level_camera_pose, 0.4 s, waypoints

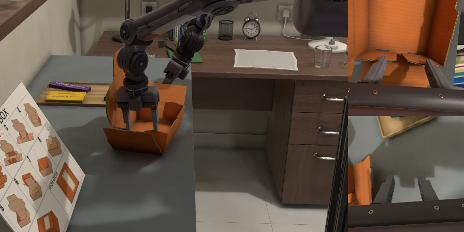R -26 688 1845, -48 87 -9, 22 22 95, 41. L -76 655 1468, 12 99 12, 98 -10 -19, 69. Base. Camera 739, 1 39 92, 100 -2 0
R493672711452587491522522595041 L481664617512599512598490481069 B500500500

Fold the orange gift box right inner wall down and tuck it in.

R491662700453588494523518596048 L483669616512599511598490481071
